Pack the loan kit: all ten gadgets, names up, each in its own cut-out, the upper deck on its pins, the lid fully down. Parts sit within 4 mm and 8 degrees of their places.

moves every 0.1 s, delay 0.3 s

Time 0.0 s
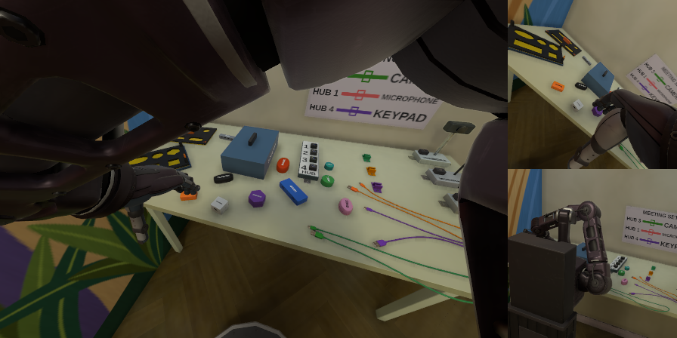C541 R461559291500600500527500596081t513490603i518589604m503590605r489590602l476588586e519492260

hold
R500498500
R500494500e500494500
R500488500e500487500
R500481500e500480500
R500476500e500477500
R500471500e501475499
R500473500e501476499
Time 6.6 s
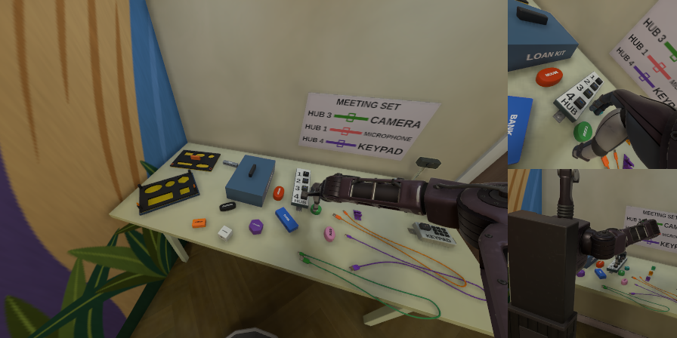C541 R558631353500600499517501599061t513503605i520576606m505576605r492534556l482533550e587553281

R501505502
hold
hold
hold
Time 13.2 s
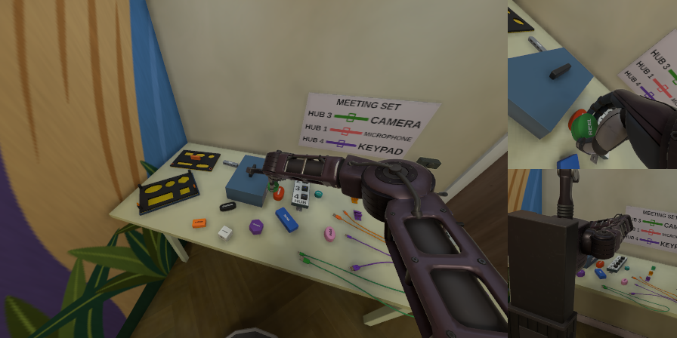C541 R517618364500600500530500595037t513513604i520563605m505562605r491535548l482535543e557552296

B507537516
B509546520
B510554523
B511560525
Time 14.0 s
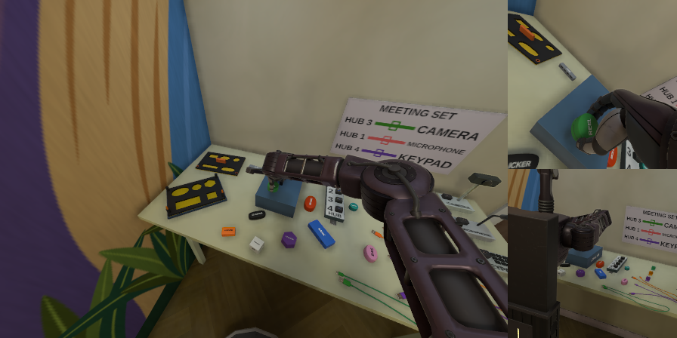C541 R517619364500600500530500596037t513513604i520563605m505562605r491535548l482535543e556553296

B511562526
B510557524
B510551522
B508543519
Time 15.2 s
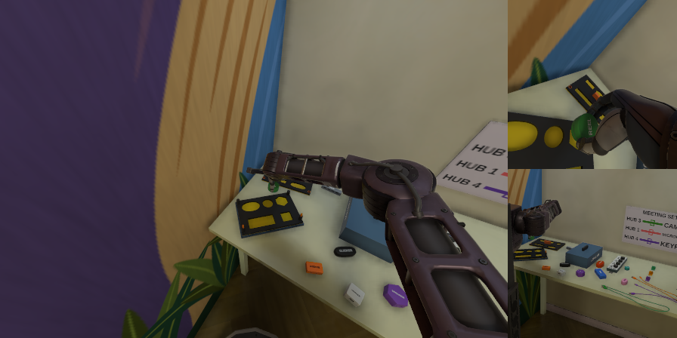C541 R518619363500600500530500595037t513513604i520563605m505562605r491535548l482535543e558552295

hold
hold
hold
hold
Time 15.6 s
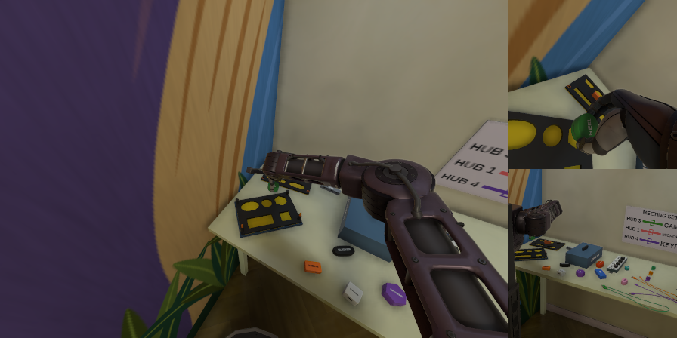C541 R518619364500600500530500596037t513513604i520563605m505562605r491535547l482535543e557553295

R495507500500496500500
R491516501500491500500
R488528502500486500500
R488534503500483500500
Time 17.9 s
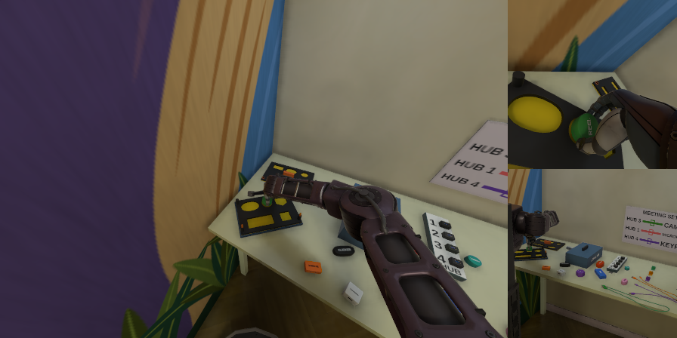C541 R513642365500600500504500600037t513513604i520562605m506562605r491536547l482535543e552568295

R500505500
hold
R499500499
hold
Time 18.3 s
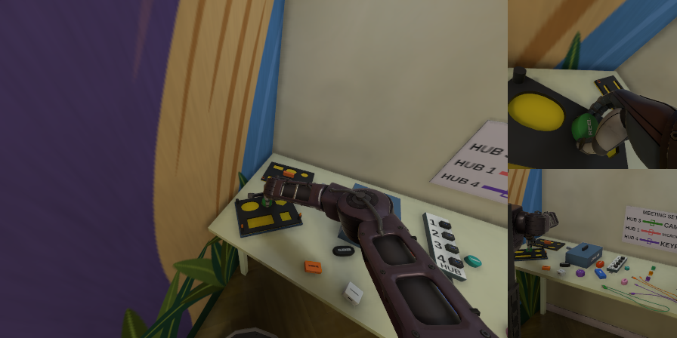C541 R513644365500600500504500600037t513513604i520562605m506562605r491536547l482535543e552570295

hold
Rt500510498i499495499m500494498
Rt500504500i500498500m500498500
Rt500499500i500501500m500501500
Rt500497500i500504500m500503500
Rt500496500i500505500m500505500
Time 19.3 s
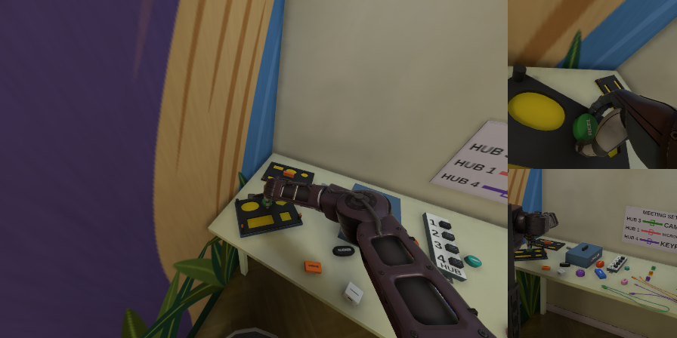C541 R513645365500600500504500600045t513508605i520567605m506566605r491536547l482535543e552571295

R500488499500501500500r500500503l500500502
R502476498500503500500t500495500i500505500m500506500r500500502l500500501
R509465493500507500500r500499502l500500501e516471501
R518460486500511500500i500504500r500500501l500500501
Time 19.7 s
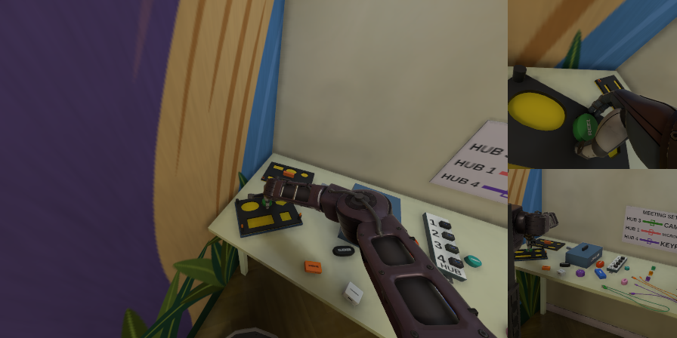C541 R513644365500600500504500600051t513507604i520571605m506571605r491534553l482533548e552570295

R532466477500513500500r500500501l500500501
R542478470500514500500
R549489466500515500500
R550496465499515500500
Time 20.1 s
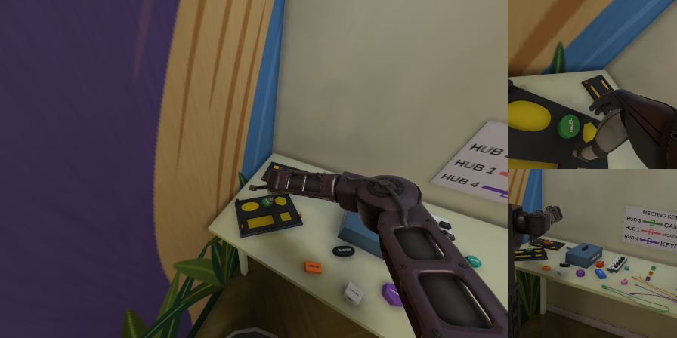C541 R518631361500600500514500599061t513503605i520576605m506576605r492534555l482533549e558561295

R551499464499515500500
R550501464499515499500
R550501464499515499500
R549500465499515500500
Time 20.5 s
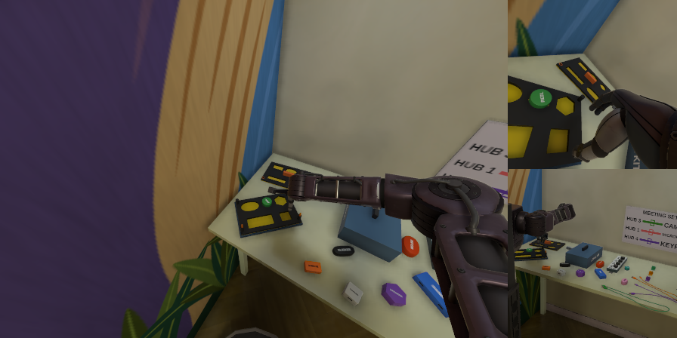C541 R537627349500600501533500594061t513502604i520576605m506577605r492534555l482533550e576555289

R549500465500515500500
R549500464500515500500
R549500464499514499500
R549500465499514500500
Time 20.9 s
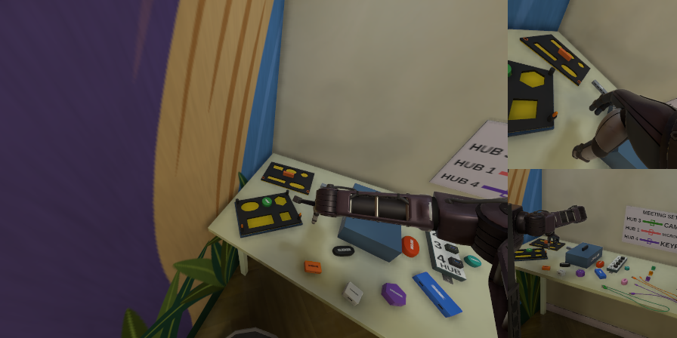C541 R557627335500600500552500585061t513502604i520576605m506577605r492534555l482533550e591555277

R549500466499515499500
R549500465500515500500
R549499465500515500500
R549499465500515500500
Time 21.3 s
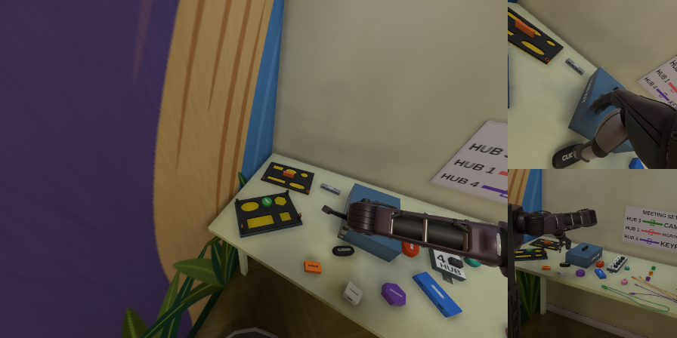C541 R577627322500600500568500574061t513502604i520576605m506577605r492534555l482533550e604556262

R548499466499514499500
R549500466499514499500
R549500466500514499500
R549500466500515500500
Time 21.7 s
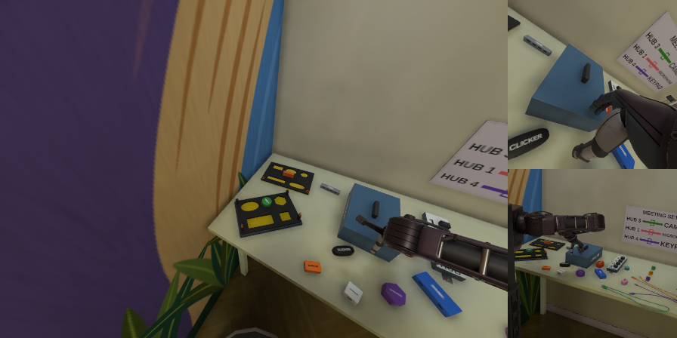C541 R597627308499600500581500558061t513502604i520576605m506577605r492534555l482533550e612556245

R548502466500515500500
R547507467500515500500
R539519472500513499500
R530529479500510499500
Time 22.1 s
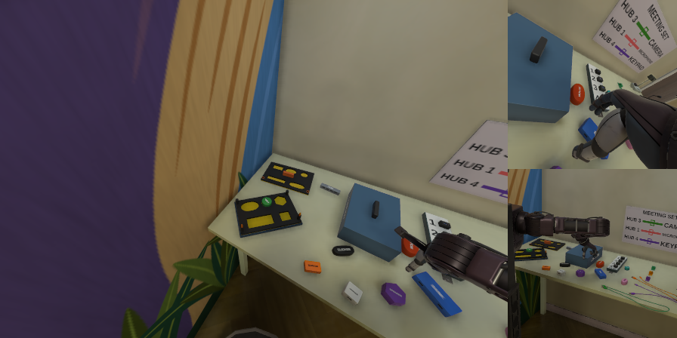C541 R617627295499600500591500541061t513502604i520576605m506577605r492534555l482533550e616557227

R517529488499506499500e501501506
R507522495
R501511500
R499507500500500500500
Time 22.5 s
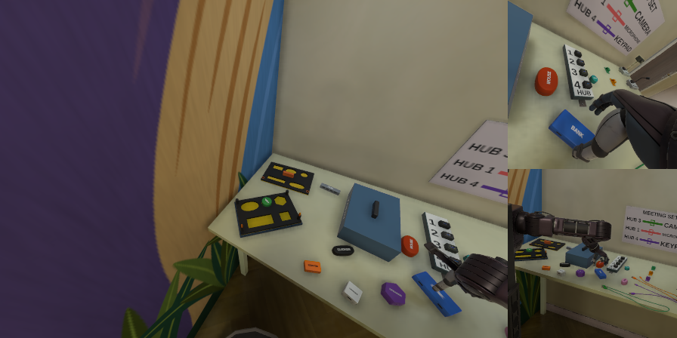C541 R631635285500600500597500525061t513502604i520576605m506577605r492534555l482533550e616559219

hold
hold
hold
hold
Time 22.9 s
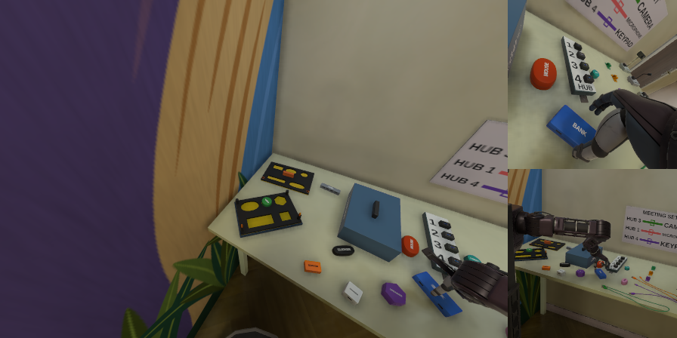C541 R633640284500600500597500524061t513502604i520576605m506577605r492534555l482533550e616559222

hold
R499504500
R498509501
R498513501
R499514501501500500500t500506500i500494500m500494500e499508505
R499512500t500512500i500488500m500488500e499509504
R499509500t500512500i500488500m500488500
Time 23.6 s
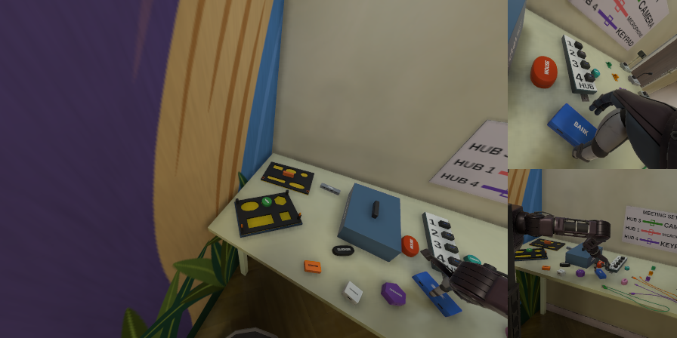C541 R632642284500600500597500524061t513502604i520576605m506577605r492534555l482533550e616559223

R499504500t500511500i500493500m500490500
Rt500502500i499500500m499500500
Rt500507499i499498499m500500499r500500498l501500499
Rt501512498i499496499m500497498l501500498
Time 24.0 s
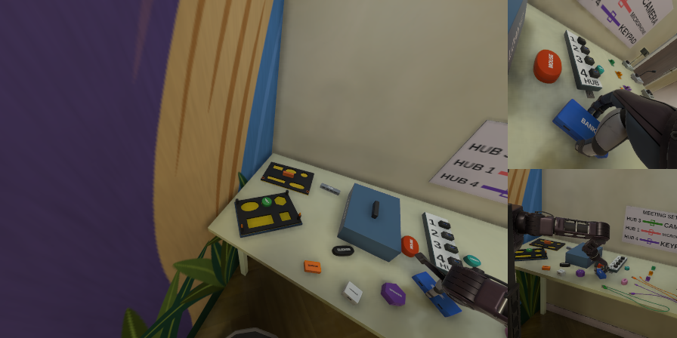C541 R632647284500600500597500524042t513512605i520566605m506566605r492534555l482533550e616562225

Rr500500497
Rt501512498i500491499m500492499l501500498
Rr500500498l501500498
Rt500512498r500500498
R499498500r500500498l500500498
R499490500
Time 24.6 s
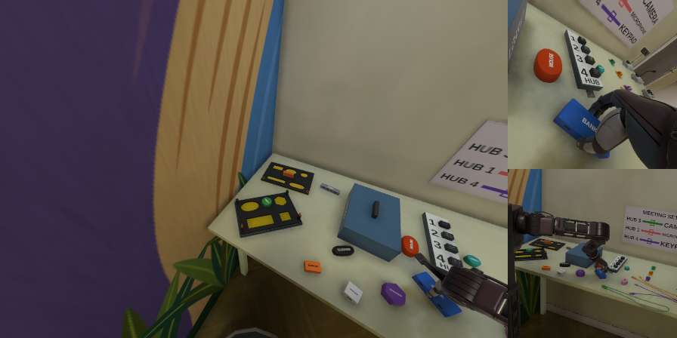C541 R632648284500600500597500524039t513514604i519566605m506566605r492534552l482533547e616562225

R498479501500498500500t501514498i499493499r500500498l500500498
R494466503500493500500
R488456506500488500500
R477455510500485500500r500501498l500501499
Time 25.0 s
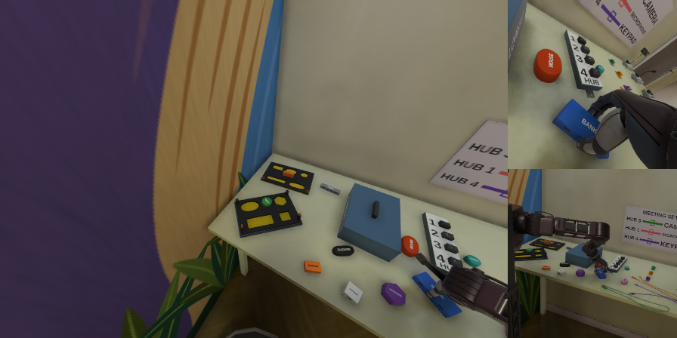C541 R632647284500600500597500524039t513513604i520564605m506565605r492534550l482533545e616562224

R466459516500484499500
R456470520500483500500
R450479523500483500500
R447488524500483500500e501497525
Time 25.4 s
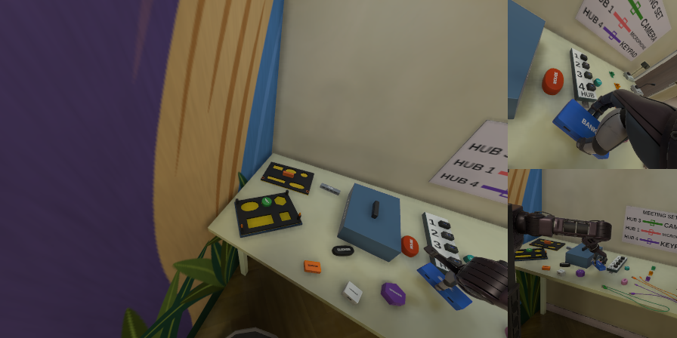C541 R628632286500600500593500537039t513513604i520564605m506565605r492534548l482533544e616558217

R446494525500483500500e499497533
R446497525500483500500e498497536
R446499524500484501500e495499539
R446499524500484501500e493498541
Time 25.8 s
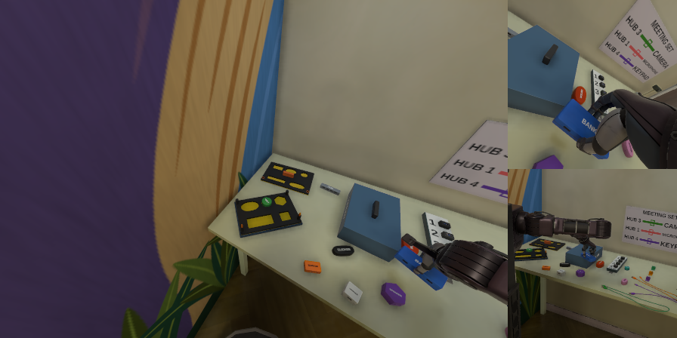C541 R609622295500600500582500558039t513513604i520564605m506565605r492535547l482534543e616557222

R446499524500483500500
R446499525500483500500
R446499524500483500500
R446499524500483501500e481500543
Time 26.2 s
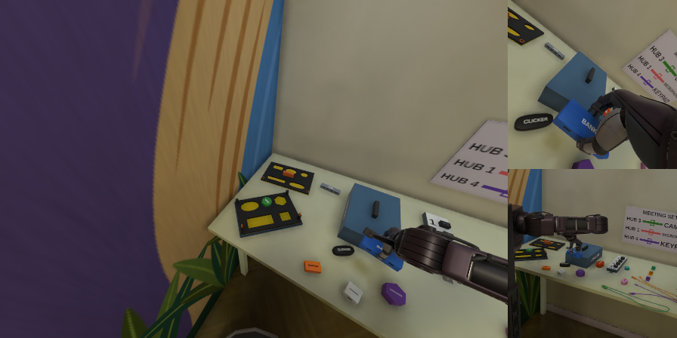C541 R588622304500600500567500575039t513513604i520564605m506565605r492535547l482534543e614556237

R445499524500483501500e477498544
R446499524500483500500
R446499524500483500500
R446499524501483500500
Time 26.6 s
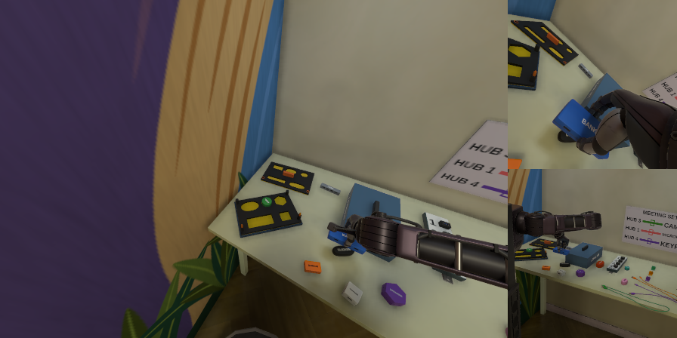C541 R567622314500600500547500588039t513513604i520564605m506565605r492535547l482534543e608556255

R446499524501483500500
R446499524500484500500r499501499l500501500
R446499523500484501500
R446501523501483501500e461489531
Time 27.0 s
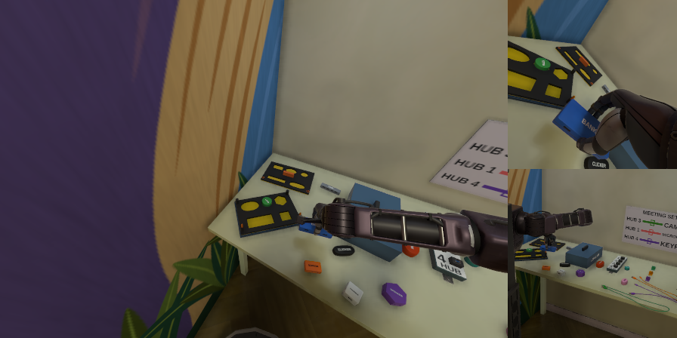C541 R546622324500600500525500597039t513513604i520564605m506565605r492535547l482534543e597557271

R447506523501483500500e459493528
R450514523501483500500e460505524
R455523520500484500500
R467531514500487500500
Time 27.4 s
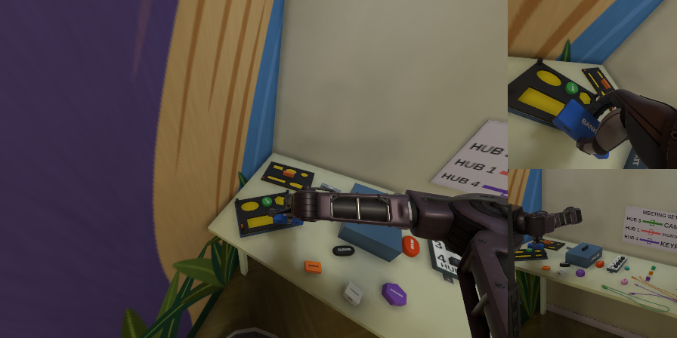C541 R524622333500600499503501600039t513513604i520564605m506565605r491535547l482535543e583557284

R479532508501491500500
R491527503
R497519500
R500510500500500500500
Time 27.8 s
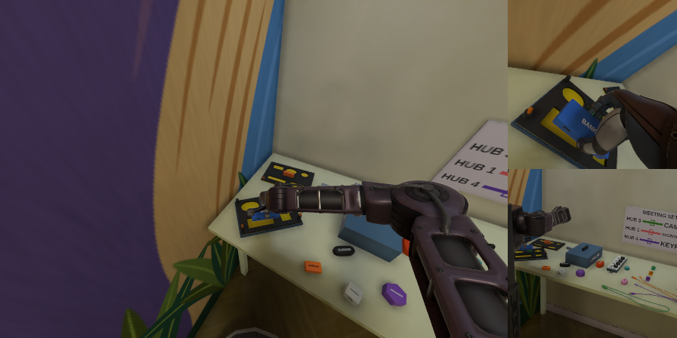C541 R507631341500600499482501598039t513513604i520564605m506565605r491535547l482535543e569561291

R500505499
hold
hold
hold
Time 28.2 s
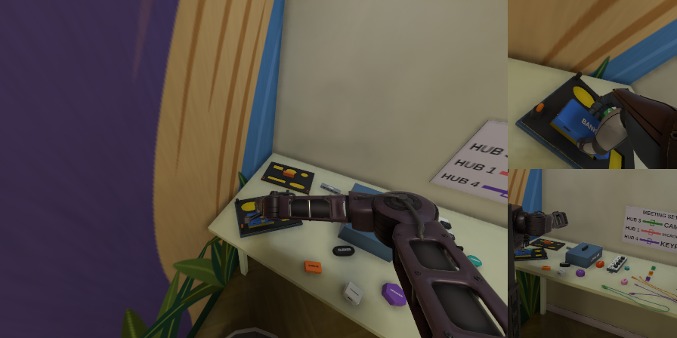C541 R505639342500600500478500597039t513513604i520564605m506565605r491535547l482535543e566568292

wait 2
R499500500
R500502501501500501500
R500504501
R500505500
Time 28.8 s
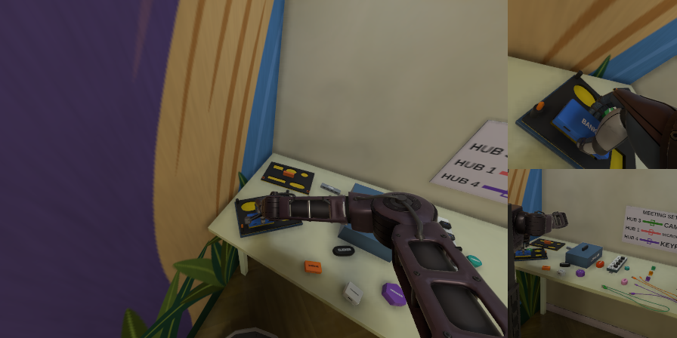C541 R505640342500600500478500597039t513513604i520564605m506565605r491535547l482535543e566568292

R499505499
R498505499e497500501
R499504499
R499504500
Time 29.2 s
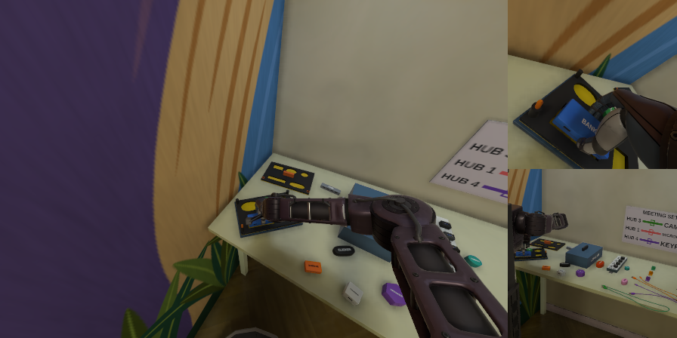C541 R505642342499600500478499597039t513513604i520564605m506565605r491535547l482535543e566570291

R499504499
hold
hold
hold
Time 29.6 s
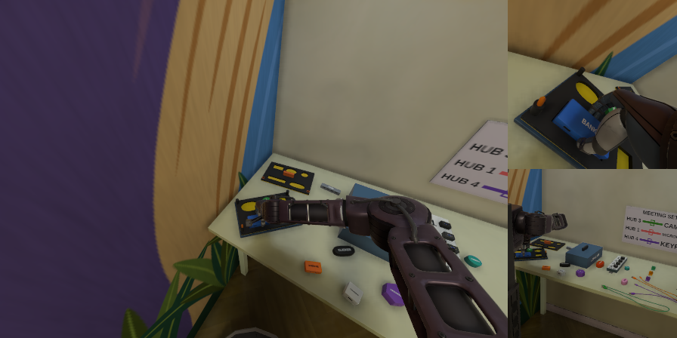C541 R505644342499600500478499597039t513513604i520564605m506565605r491535547l482535543e565571291

hold
hold
hold
R500500499
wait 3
Rt501507499i500497500m499497499
Rt500499500i500499500m500499500
Rt500498500i500502500m500502500
Rt500496500i500504500m500504500
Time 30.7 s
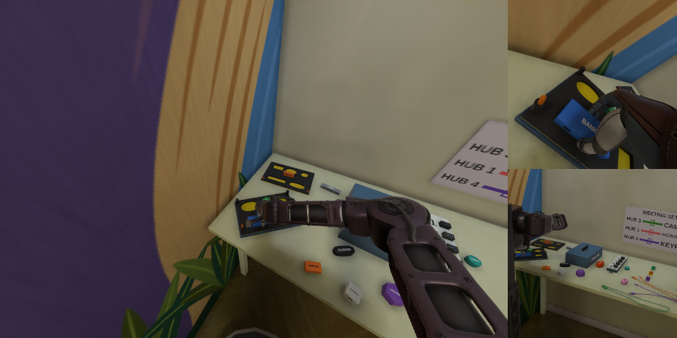C541 R505644342499600500478499597039t513513604i520564605m506565605r491535547l482535543e565571291

Rt500496500i500505500m500505500
Rr500500501
Rm500502500r500498502l500500502
Rr500499505l500499503
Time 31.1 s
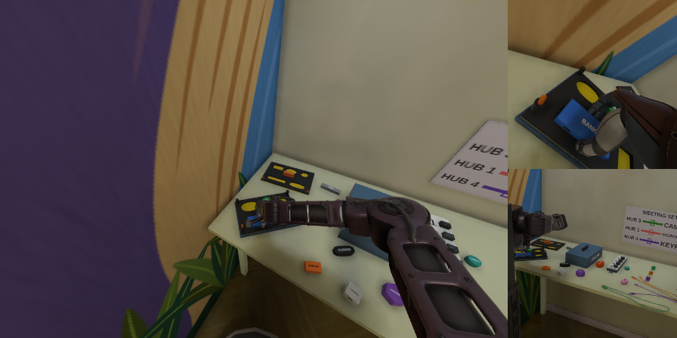C541 R505645342499600500478499597045t513510604i520568605m505568605r491535547l482535543e565571291

R499494499r500499503l501498505
R500485498500499499500r500500502
R508478492500497499500t500497500i500504500m500504500r500500502l500500502
R520478481500494500500l500500501
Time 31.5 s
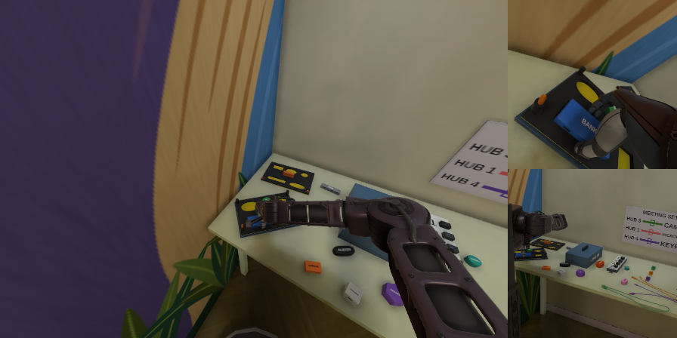C541 R505644342499600500478499597050t513507604i520570605m506570605r491534550l481534545e565571291

R532482470500491500500r500500502l500500501e542481482
R538489464500490500500e547484475
R541494461499489500500r500500502l501500501e547486470
R541497461499489500500e545488466
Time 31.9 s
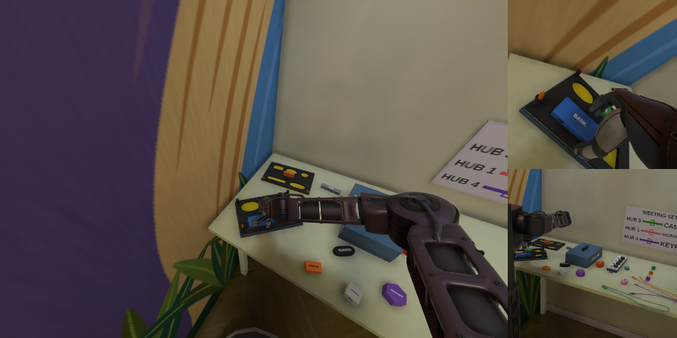C541 R510637338500600501472499596056t513505604i520573605m506574605r491534553l482533548e572566290

R541498461499489500500e541490463
R540499461499490500500r500500501e540489459
R541500460499489500500e536487457
R541500461500489500500e534490452
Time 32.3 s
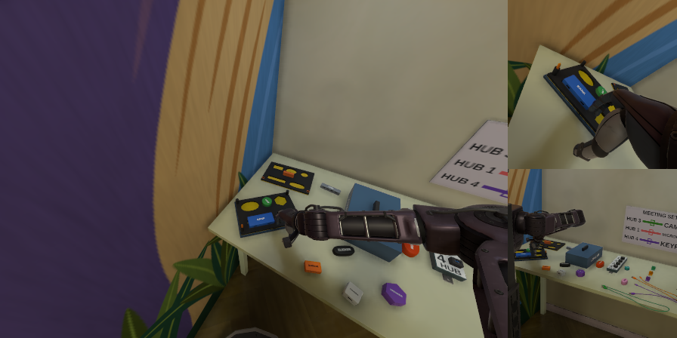C541 R527634323500600501459499591057t513504604i520574605m506574605r491534555l482533550e590561279

R540500461500489500500e531495447
R541500461499490499500e528499442
R541500462499490499500e523498441
R541502462499489499500e518495443
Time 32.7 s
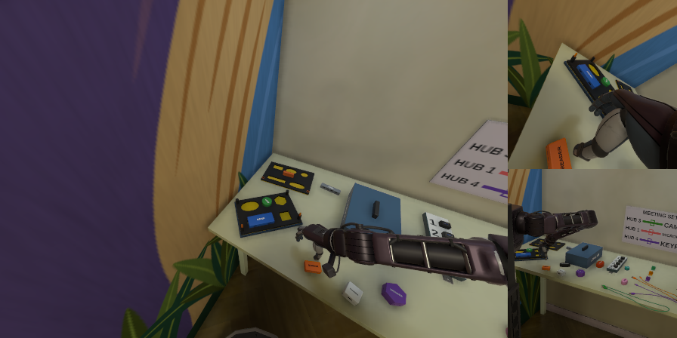C541 R543634308499600501445499584057t513504604i520574605m506574605r491534555l482533550e605556262

R539504463500490500500e512496446
R536506467500491500500e508500450
R527508474500494500500e504504460
R516509484e501506476
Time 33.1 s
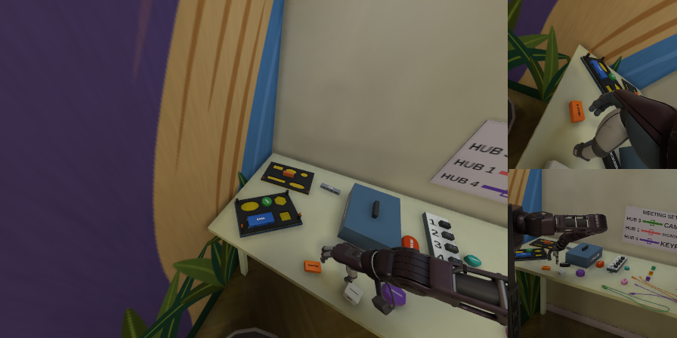C541 R560635293500600500434500575057t513504604i520574605m506574605r491534555l482533550e614556239

R508509491e500506488
R504506496e500504493
R501503498
hold
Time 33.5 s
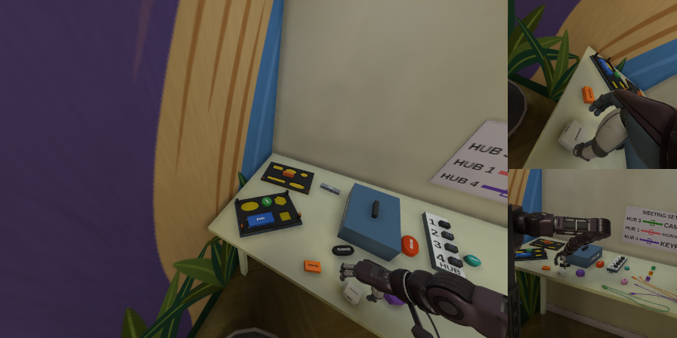C541 R570638284499600500430499571057t513504604i520574605m506574605r491534555l482533550e616557223

hold
hold
hold
hold
hold
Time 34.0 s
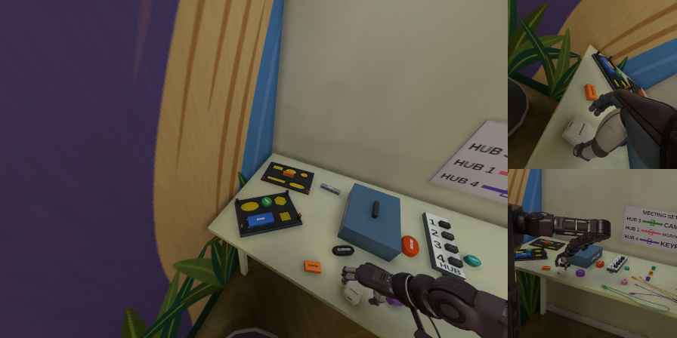C541 R571639283500600500429500571057t513504604i520574605m506574605r491534555l482533550e616558221

R499500501
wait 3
R498505501
R498511502500500499500
R498516502e499509508
R498517501t500506500i500494500m500494500e499511506
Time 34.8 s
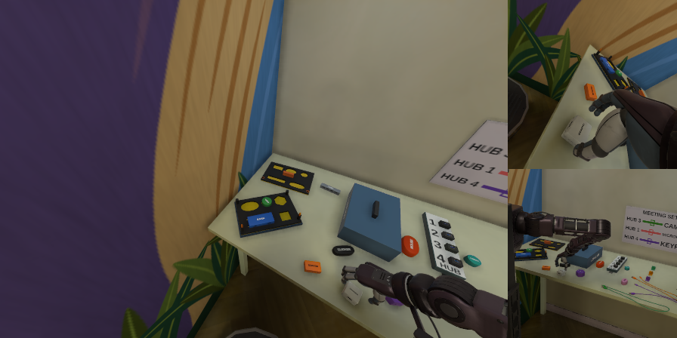C541 R571639283500600500429500571057t513504604i520574605m506574605r491534555l482533550e616558221

R499514500t500512500i500488500m500488500e499510503
R499510500t500512500i500488500m500488500e499508502
R499505500t500511500i500493500
Rt500503500i500499500m500499500
